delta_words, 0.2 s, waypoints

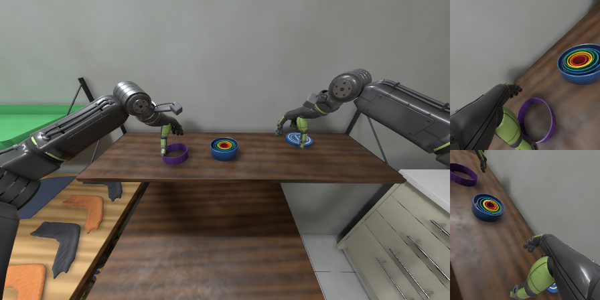R 232 276 463, 0 100 -1, -47 0 88, 83, tips 15 -2 124, 24 96 125, 6 96 125, -10 40 66, -22 39 59. L -197 306 479, 1 100 -1, -15 0 -99, 96, tips 15 25 116, 21 -118 117, 4 -118 118, -12 -118 115, -28 -117 92. Base. Head 0 35. Camera 1444, 0 58 82, 100 0 0

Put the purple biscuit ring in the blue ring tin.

R right 0 close 1t500500500i500500500m500501500l500500500 L down 10 away 1 tipaway 0t500504497i500503501m500501500r500501501l500503502 B500500500 E500501
